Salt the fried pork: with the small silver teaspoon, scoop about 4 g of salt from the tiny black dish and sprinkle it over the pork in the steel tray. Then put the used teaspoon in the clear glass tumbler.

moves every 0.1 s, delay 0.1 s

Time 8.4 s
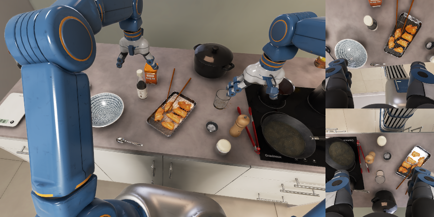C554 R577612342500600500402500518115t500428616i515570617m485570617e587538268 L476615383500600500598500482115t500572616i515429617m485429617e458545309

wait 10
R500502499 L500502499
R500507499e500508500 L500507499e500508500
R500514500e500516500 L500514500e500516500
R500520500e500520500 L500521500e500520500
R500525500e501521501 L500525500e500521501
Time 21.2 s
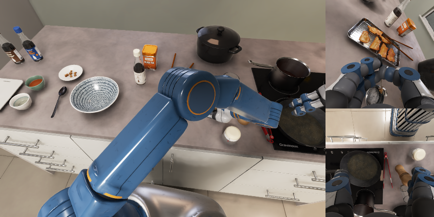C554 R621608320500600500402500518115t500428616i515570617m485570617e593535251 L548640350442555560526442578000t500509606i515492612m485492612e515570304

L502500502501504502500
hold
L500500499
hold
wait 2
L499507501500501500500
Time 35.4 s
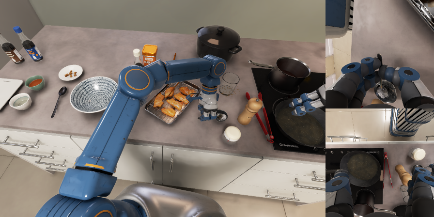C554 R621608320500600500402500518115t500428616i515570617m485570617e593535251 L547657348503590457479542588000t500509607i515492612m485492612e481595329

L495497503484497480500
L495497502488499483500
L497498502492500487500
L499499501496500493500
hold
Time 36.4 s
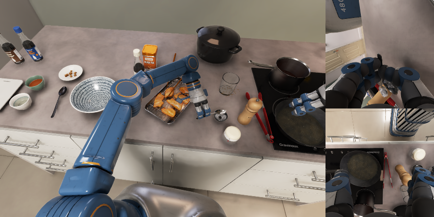C554 R621608320500600500402500518115t500428616i515570617m485570617e593535251 L544657349532567433496572570000t500509607i515492612m485492612e473608331

L498497500
L494493500
L488488501
L481485502e479495502
L471486504501500500500
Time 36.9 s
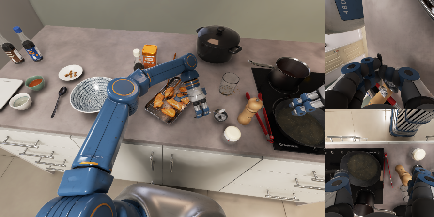C554 R621608320500600500402500518115t500428616i515570617m485570617e593535251 L542654350532567433495571570000t500509607i515492612m485492612e470606332

L462489505
L456493506501500501500
L452497506502500501500
L451499506503500501500
L451500506503500501500
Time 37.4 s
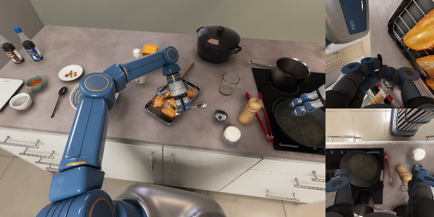C554 R621608320500600500402500518115t500428616i515570617m485570617e593535251 L520649353532569435495569572000t500509607i515492612m485492612e451602332

L452502507504500501500
L455505506506500503500e468496491
L465504504509501506500e475490491
L476500503512501509500
L484497502514501510500
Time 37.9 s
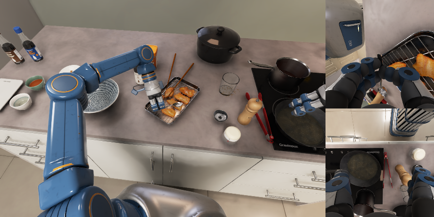C554 R621609320500600500402500518115t500428616i515570617m485570617e593535251 L496651356528578443491561579000t500509607i515492612m485492612e433597327

L489496501515501510500
L492497500515501509500
L495497500516502509500
L498496499516503508500
L500496499516503508500
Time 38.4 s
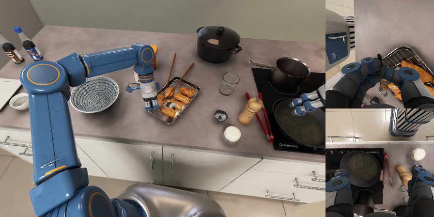C554 R621608320500600500402500518115t500428616i515570617m485570617e593535251 L490649357511594468484533593000t500509607i515492612m485492612e428583323

L500497499517503507500e499481493
L501497499517503507500
L502496498516503507500
L502496498516503507500
L501497498516503507500
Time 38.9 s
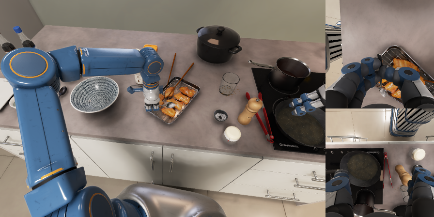C554 R621608320500600500402500518115t500428616i515570617m485570617e593535251 L490647356496600499488500599000t500509607i515492612m485492612e428572319

L501497498516503507500
L500497499514503506500
L499498500512503505500
L497499500510502505500e503495499
L496498500508502504500
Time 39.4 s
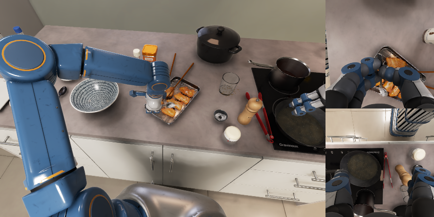C554 R621608320500600500402500518115t500428616i515570617m485570617e593535251 L490646355484595528495471596000t500509607i515492612m485492612e432563317

L496498501506502502500
L496498501504501502500
L495499501503501502500
L494499502503501501500
L492499503501500500500
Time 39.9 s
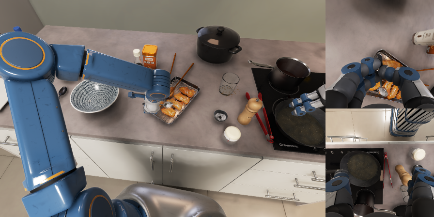C554 R621608320500600500402500518115t500428616i515570617m485570617e593535251 L488646356480590538500461592000t500509607i515492612m485492612e432562316

L490500505498499499500
L487500509
L483500514
L480500519501500500500
L479499521503501501500e490504497
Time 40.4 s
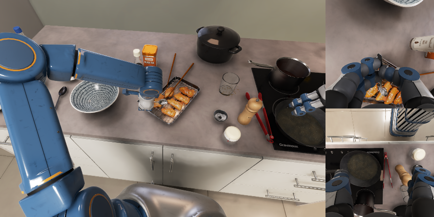C554 R621608320500600500402500518115t500428616i515570617m485570617e593535251 L481646361481591538499462592000t500509607i515492612m485492612e428561314

L486498519504502502500
L494498514505502503500
L499498510505501503500
L502499507505501502500
L502499505504502501500
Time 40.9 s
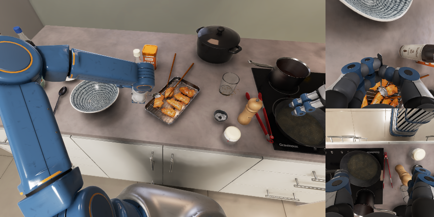C554 R621609320500600500402500518115t500428616i515570617m485570617e593535251 L475645370478587544503455589000t500509607i515492612m485492612e426562313

L501499504504501501500
L501499505504501502500
L502499505503501502500
L502498505504501502500
L502498505505502502500
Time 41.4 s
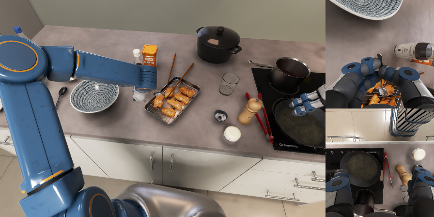C554 R621609320500600500402500518115t500428616i515570617m485570617e593535251 L476645373477583551507449586000t500509607i515492612m485492612e428563314

L502499504504502502500
L501499503505502502500
L501498504506502502500
L502498504505502502500
L502498503505502503500
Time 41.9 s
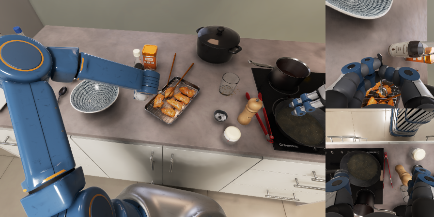C554 R621609320500600500402500518115t500428616i515570617m485570617e593535251 L477644375476576560512441580000t500509607i515492612m485492612e430563315

L501498503506502503500
L501499503506502502500
L502499503505502502500
L501499503504502502500
L501499502503502502500
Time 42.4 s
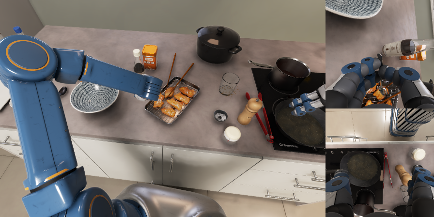C554 R621608320500600500402500518115t500428616i515570617m485570617e593535251 L478644377475569568518434573000t500509607i515492612m485492612e432564317

Le499504501
hold
hold
hold
L504497498
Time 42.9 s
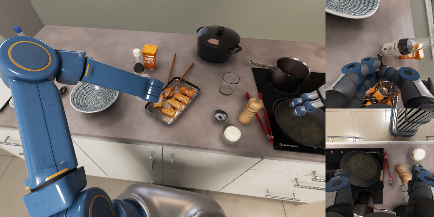C554 R621608320500600500402500518115t500428616i515570617m485570617e593535251 L478643378475567570520433571000t500509607i515492612m485492612e432565317

L510494496
L519491492500501501500
L529489488500501502500
L539490485501501503500e528501510
L545492483501502504500e534505513
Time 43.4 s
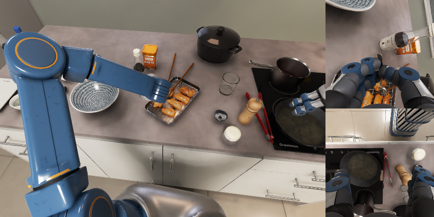C554 R621608320500600500402500518115t500428616i515570617m485570617e593535251 L487640375474566570522433571000t500509607i515492612m485492612e438563318

L548495482500502504500e540506512
L548496482500501504500e544507510
L548497481501502505500e546509507
L548496482501502506500e548509504
L548496482501502507500e549509501
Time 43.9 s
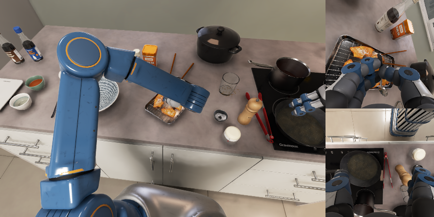C554 R621608320500600500402500518115t500428616i515570617m485570617e593535251 L513637365472563572530434569000t500509607i515492612m485492612e460567324

L548496482501503507500e550509497
L548500482501503508500
L547503483502503509500e556505485
L541507485502503509500e553504481
L534509488501503509500e545506481
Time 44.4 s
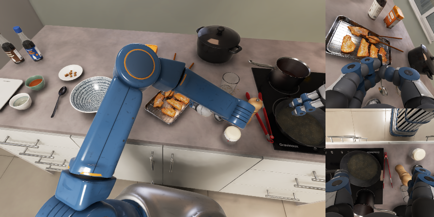C554 R621608320500600500402500518115t500428616i515570617m485570617e593535251 L540637355466557575543438566000t500509607i515492612m485492612e489571321

L523508493501503507500e530506486
L513506496501502504500e517505492
L505503498
hold
hold
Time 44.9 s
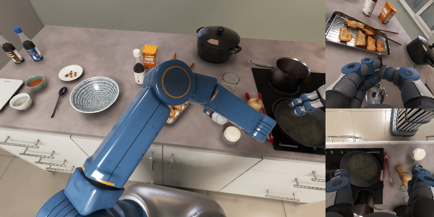C554 R621609320500600500402500518115t500428616i515570617m485570617e593535251 L551641351463551577552443563000t500509607i515492612m485492612e504574314

hold
L500507501
L499514502
L499514502
L499512502499499499500
L497511500496497495500
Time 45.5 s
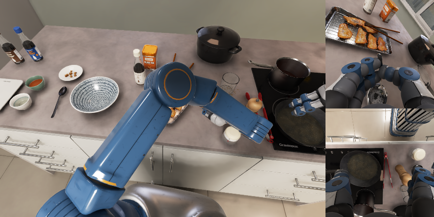C554 R621609320500600500402500518115t500428616i515570617m485570617e593535251 L551645352463551577552442563000t500509607i515492612m485492612e505577315

L495511497492493490500
L494511492486489485500e481504513
L495512488480485482500e475506516
L497510490476484483500e475507515
L499506494474485486500e478509513
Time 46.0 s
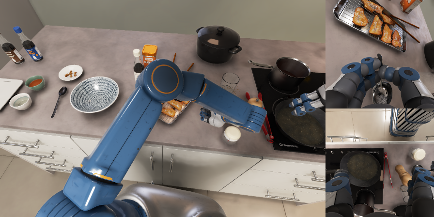C554 R621608320500600500402500518115t500428616i515570617m485570617e593535251 L549652349465574558528449582000t500509607i515492612m485492612e498579320

L500505497472486487500e480515513
L500505499471486488500e481520512
L498505500471488488500
L498505500471489487500
L498505500471490487500
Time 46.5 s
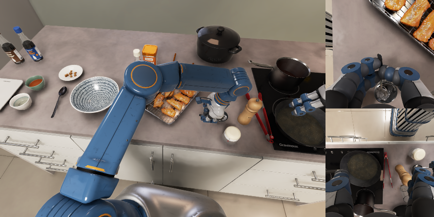C554 R621608320500600500402500518115t500428616i515570617m485570617e593535251 L548655348478598502495497600000t500509607i515492612m485492612e487588327

L498505500471491487500
L498504500471492487500
L498503501473494486500
L496500502478496483500
L495498503482497482500
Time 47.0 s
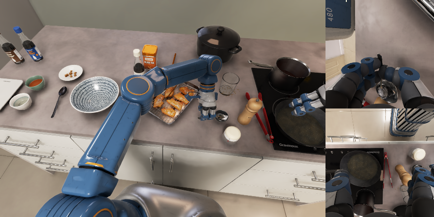C554 R621609320500600500402500518115t500428616i515570617m485570617e593535251 L547657348510582444487557581000t500509607i515492612m485492612e481606330

L495497503487499484500
L497498502492500488500
L499499501496500493500
hold
hold
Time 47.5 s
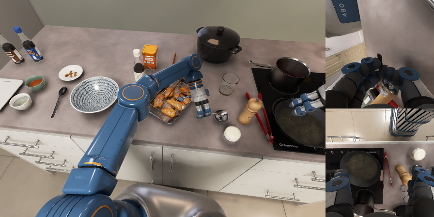C554 R621609320500600500402500518115t500428616i515570617m485570617e593535251 L545657350528567431500572570000t500509607i515492612m485492612e479612330

Li500508493
hold
L500499499
hold
hold
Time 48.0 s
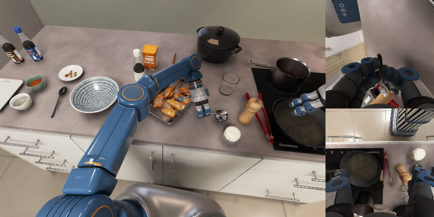C554 R621609320500600500402500518115t500428616i515570617m485570617e593535251 L545657350528567431501572570000t500509607i515492612m485492612e479612330

hold
hold
L498499501501500501500
L495498503503500501500
L490496505505500501500e484497502
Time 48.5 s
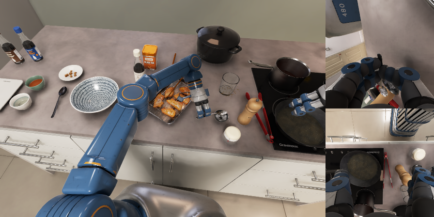C554 R621609320500600500402500518115t500428616i515570617m485570617e593535251 L545656350527567431500571570000t500509607i515492612m485492612e479611330

L485495508508500502500
L480494512511500503500
L476493514513499504500
L474493514514499504500
L473492515515500504500
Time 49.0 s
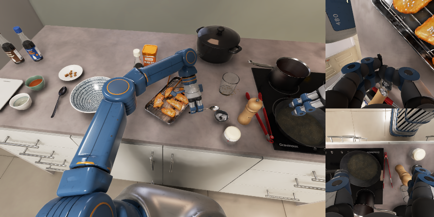C554 R621608320500600500402500518115t500428616i515570617m485570617e593535251 L536654355524579444497558581000t500509607i515492612m485492612e467606332

L471492516515500504500
L469493518514500504500e473484498
L467493520514500505500e475487497
L465493521513501505500
L464494522512501505500
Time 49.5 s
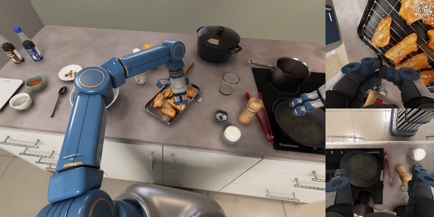C554 R621608320500600500402500518115t500428616i515570617m485570617e593535251 L519650365517594469493533594000t500509607i515492612m485492612e451596332

L463496523511501505500
L463497523509501505500
L463497523508500505500
L464497523508500505500e486496496
L465497522508501505500e487497496
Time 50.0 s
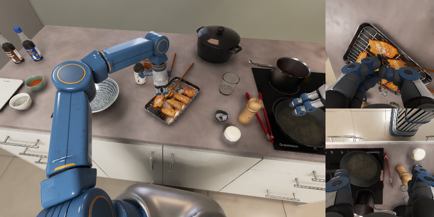C554 R621608320500600500402500518115t500428616i515570617m485570617e593535251 L499647378508599488492513599000t500509607i515492612m485492612e441589329

L471498518510502506500e488493495
L479498513513502507500e488489494
L489497507515503508500e489488494
L497497502516503508500e491487494
L501498499516503507500
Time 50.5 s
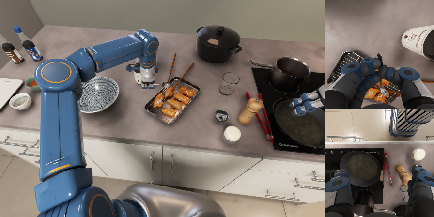C554 R621608320500600500402500518115t500428616i515570617m485570617e593535251 L485646387495599509496490599000t500509607i515492612m485492612e434585326

L502498499514503507500
L503498500512503506500
L503498501511503505500
L503498502508502504500
L503499503506502502500
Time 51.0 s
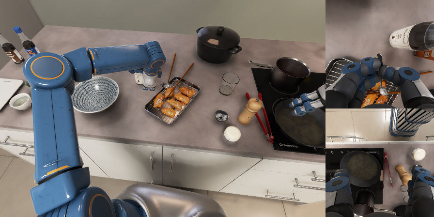C554 R621609320500600500402500518115t500428616i515570617m485570617e593535251 L486646387485592535504465594000t500509607i515492612m485492612e433579324

L503499503505502502500
L502499503504501502500
L502498503503501501500
L502498504503501501500
L502499506
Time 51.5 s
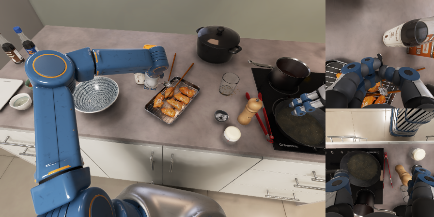C554 R621609320500600500402500518115t500428616i515570617m485570617e593535251 L487645389482588544508457590000t500509607i515492612m485492612e434578324

L504500508499499499500
L508501508498499499500
L512501507498499499500
L519499504
L527499502502501501500e521506507
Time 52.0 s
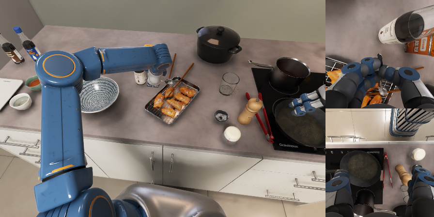C554 R621608320500600500402500518115t500428616i515570617m485570617e593535251 L491645393482589543507458590000t500509607i515492612m485492612e439580326

L530499500503501501500e523507507
L529499500503501501500
L521498498505502502500
L514498496506502502500
L509498496504502501500
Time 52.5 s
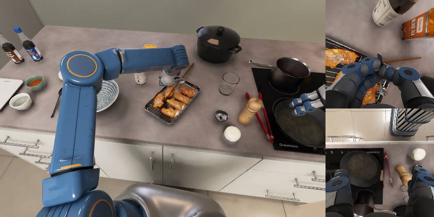C554 R621608320500600500402500518115t500428616i515570617m485570617e593535251 L505645393481586548510453588000t500509607i515492612m485492612e450581329

L506499496503501501500
L504499497504501501500
L505498497504501501500
L505498496503501501500
L504499496503502502500
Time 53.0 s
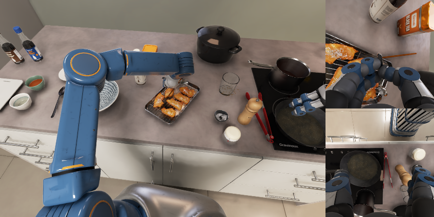C554 R621608320500600500402500518115t500428616i515570617m485570617e593535251 L509644391481581555513447584000t500509607i515492612m485492612e453580329

L503499497504502502500
L503498498505502502500
L503498497505502502500
L503498497505502502500
L504499497505502501500e501502501
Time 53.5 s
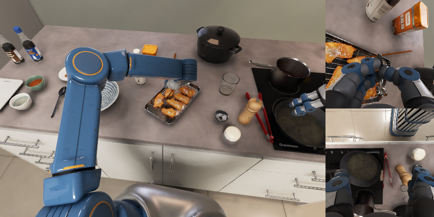C554 R621608320500600500402500518115t500428616i515570617m485570617e593535251 L511644390480576562518441579000t500509607i515492612m485492612e454579328

L504499498505502501500
L503499498505501502500
L503499497505501502500
L503499497504502502500
L501499498503501501500
